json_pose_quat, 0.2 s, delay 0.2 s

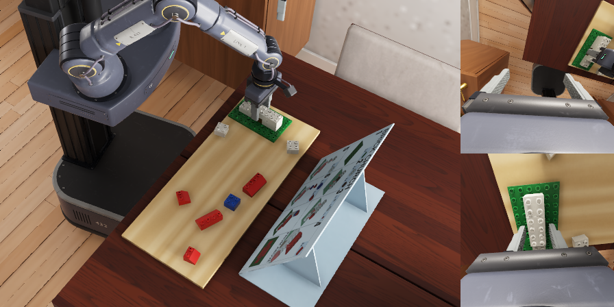R 496 -33 51, 0 0 -100, -26 -97 0, 46. L 478 204 247, 0 0 -100, 0 -100 0, 110. Base. Camera 796 -1137 1391, -20 56 -81, 93 36 3
{"right": {"position": [0.496, -0.033, 0.051], "rotation": [0.001, 0.992, -0.130, -0.001], "gripper": 0.046}, "left": {"position": [0.478, 0.204, 0.247], "rotation": [0.000, 1.000, 0.000, -0.001], "gripper": 0.110}, "base": [0.000, 0.000, 0.000]}

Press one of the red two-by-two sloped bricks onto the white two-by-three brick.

{"right": {"position": [0.493, -0.045, 0.088], "rotation": [0.001, 0.986, -0.169, -0.002]}, "left": {"position": [0.478, 0.204, 0.246]}}
